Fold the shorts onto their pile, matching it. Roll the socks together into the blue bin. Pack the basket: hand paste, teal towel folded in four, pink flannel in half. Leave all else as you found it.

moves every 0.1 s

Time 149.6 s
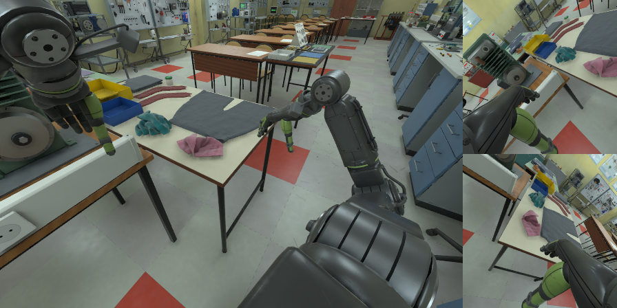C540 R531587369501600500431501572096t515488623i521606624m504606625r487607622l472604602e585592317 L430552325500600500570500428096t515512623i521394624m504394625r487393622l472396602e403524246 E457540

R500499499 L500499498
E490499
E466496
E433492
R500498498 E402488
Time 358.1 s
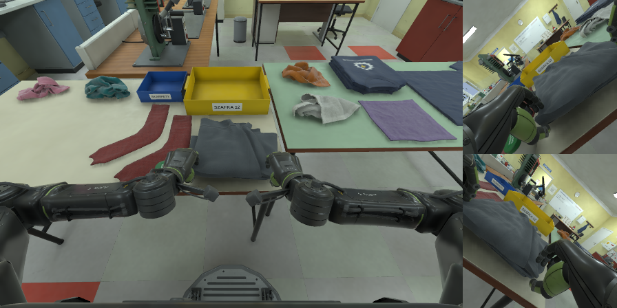C550 R527616327499594534491466594034t515522625i521571626m504571626r487572622l473574610e606586283 L466614330499594535491534407034t515478624i521429625m504429625r488428622l473426609e388584283 E500550

L501499499
hold
hold
hold
R501489498497501500500t500497500i500503500m500503500r500503500l500503500 L499489499496500499500t500503500i500497500m500497500r500497500l500497500
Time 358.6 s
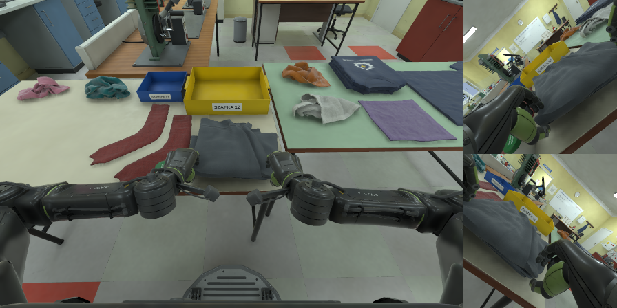C550 R527616327499594534492466594034t515522625i521571626m504572626r487572622l473574610e606586283 L467614330499594534491533406034t515478624i521429625m504429625r488428622l473426609e388584283 E500550

R502479497493500500500t500495500i500505500m500505500r500505500l500505500 L498478499493501499500t500505500i500495500m500495500r500495500l500495500
R503474499491496499500 L496473501491503500500
R506474502490493498500 L494474503490506501500
R510474506490491498500t500499500 L490475506490508501500
R514475509490490499500 L486476509490509501500
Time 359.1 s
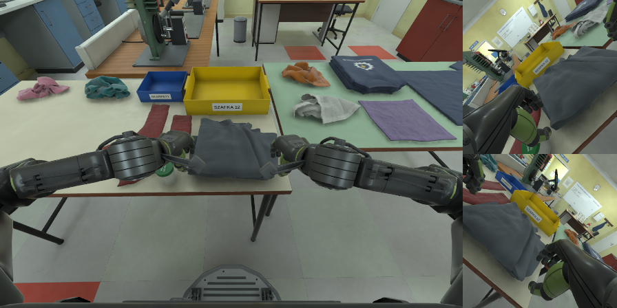C550 R531603328500599517481483597044t515517625i521576626m504576626r487577622l473578610e610576285 L463601331501599517481517403044t515482624i521424625m504424626r488423622l473421609e385574284 E500550

R518476514490490499500 L483477513490509501500
R520478517490490499500 L481480516490509501500
R522481519491491499500 L479483518491508501500
R520485518492492499500 L480487517493506501500
R512491511495495500500 L488492509496504500500
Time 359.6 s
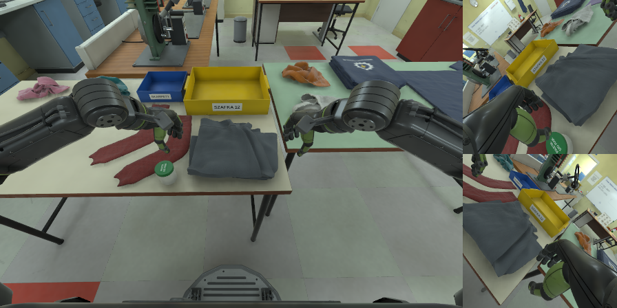C550 R541593338500600500465500594044t515517625i521576626m504576626r487577622l473578610e616565281 L453592339500600501468501405044t515482624i521424625m504424626r488423622l473421609e379565281 E500550

L496497502
R501500499 L499499499500500500500
hold
hold
B501504500
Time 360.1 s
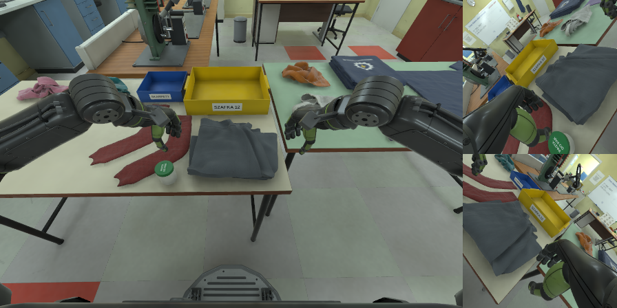C550 R542593338500600500465500594044t515517625i521576626m504576626r487577622l473578610e616565281 L453592339501600500467500406044t515482624i521424625m504424626r488423622l473421609e379564281 E500550

B504513500
R498499499 B508524500
B511534500
B513542501
B515549501
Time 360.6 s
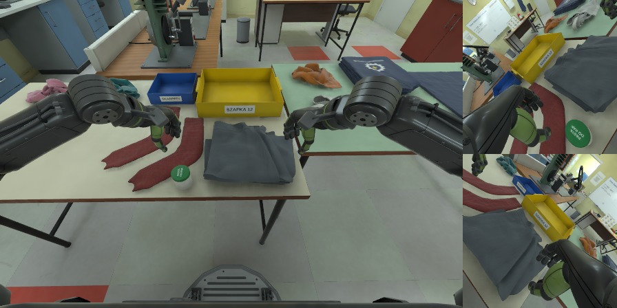C550 R541593338500600500465500594044t515517625i521576626m504576626r487577622l473578610e618565280 L452592339501600500467500406044t515482624i521424625m504424626r488423622l473421609e381564279 E500550

B517554500
B518559500
B519563501
B520566501
B521566500
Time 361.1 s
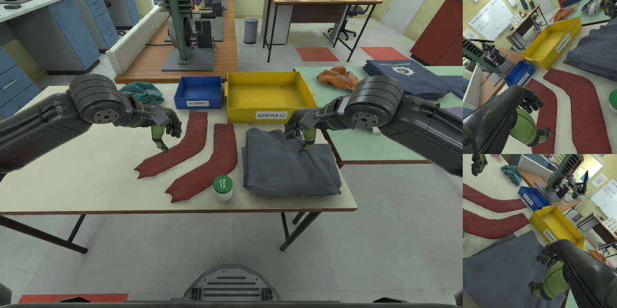C550 R542593338500600500465500594044t515517625i521576626m504576626r487577622l473578610e620565280 L453592339501600500467500406044t515482624i521424625m504424626r488423622l473421609e382564280 E500550

B520564500
L501499499 B519561501
B518556501
B516551501
B514544500
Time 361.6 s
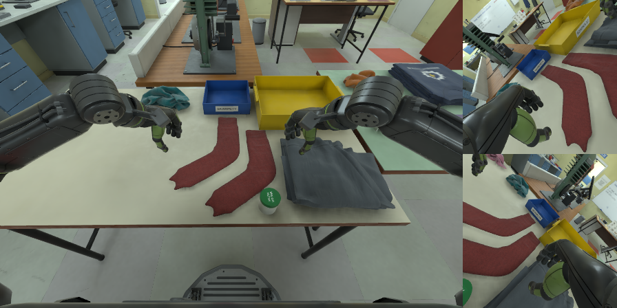C550 R542593338500600500465500594044t515517625i521576626m504576626r487577622l473578610e620565279 L453592339501600500467500406044t515482624i521424625m504424626r488423622l473421609e382564280 E500550

B512537500
B509528500
B505519500
B502509500
hold
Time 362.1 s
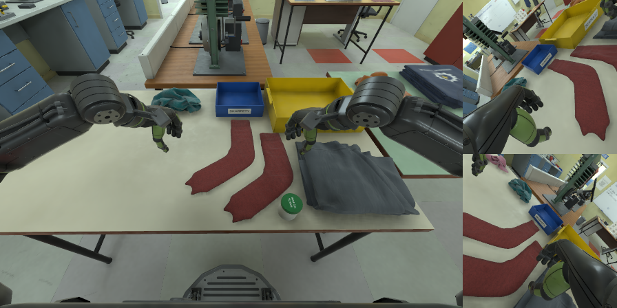C550 R543593337500600500465500594044t515517625i521576626m504576626r487577622l473578610e618565280 L454592339501600500467500406044t515482624i521424625m504424626r488423622l473421609e380564281 E500550

hold
hold
hold
hold
hold
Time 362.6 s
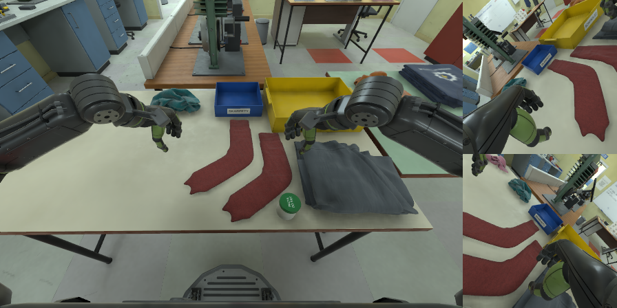C550 R542593338500600500465500594044t515517625i521576626m504576626r487577622l473578610e616565281 L453592339501600500467500406044t515482624i521424625m504424626r488423622l473421609e379564281 E500550

hold
hold
E500502
E500510
E500517
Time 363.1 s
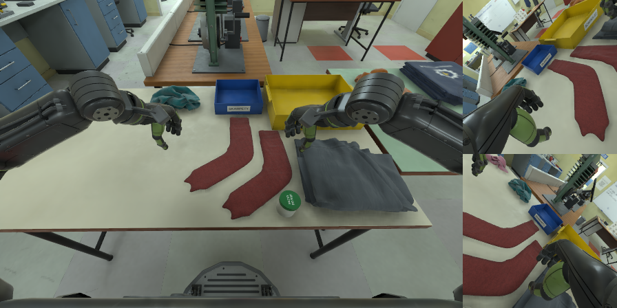C551 R542593338500600500465500594044t515517625i521576626m504576626r487577622l473578610e616564281 L453592339501600500467500406044t515482624i521424625m504424626r488423622l473421609e379564281 E500551

E500517
hold
hold
hold
hold
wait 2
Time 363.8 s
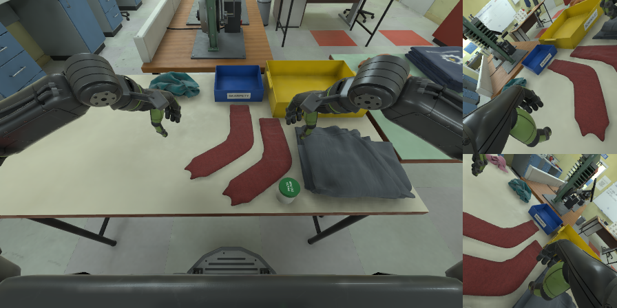C554 R542592339500600500465500594044t515517625i521576626m504576626r487577622l473578610e616563282 L453591340501600500467500406044t515482624i521424625m504424626r488423622l473421609e379563282 E500554

R498499505500499500500t500502500i500498500m500498500r500498500 L511500492500503500500t500498500i500502500m500502500r500502500l500502500
R497500511500498500500t501505499m500498499l500498500 L523502485500506500500t500495500
R496500514500497500500t500501500i500499500m500499500 L528503482500507500500t500499500i500501500m500501500
R496501514500496500500t500501500i500499500m500499500 L529504481500508500500m500501500
R496502515500496500500 L529505480500508500500
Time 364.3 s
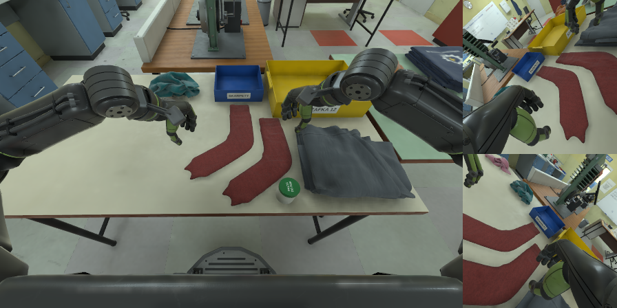C554 R540593345500600499460501592040t515519624i521575626m504575625r487575622l473577610e613564285 L465593332500600500456500410040t515481624i521425625m504425625r488425622l473423609e383565286 E500554

R496502516501497500500 L530507480501509500500
R495503516501497500500 L530508481501509499500
R495504516500496500500 L529509480500509499500
R495506516500496500500 L528510481500510500500
R496507517500496500500 L527511481500510500500
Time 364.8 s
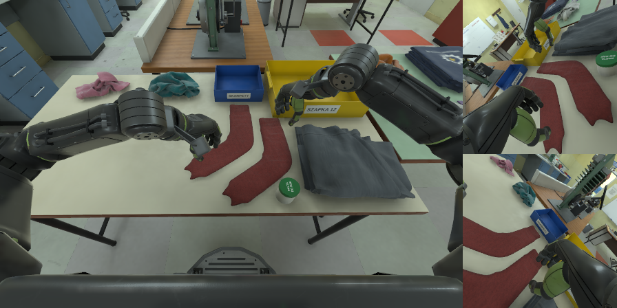C554 R537596355500600499454501589039t515520624i521574626m504574625r487575622l473577610e609566290 L481598323500600501441501419040t515481624i521425625m504426625r488425622l473423609e392570293 E500554

R496508517500496500500 L526513481500510500500
R495508516501496500500 L525513483500510500500e514509509
R495509516501496500500 L524514483500510499500e516507508
R496510517501496500500 L522514484501509499500e514510506
R496514517500496500500 L521515484501509500500
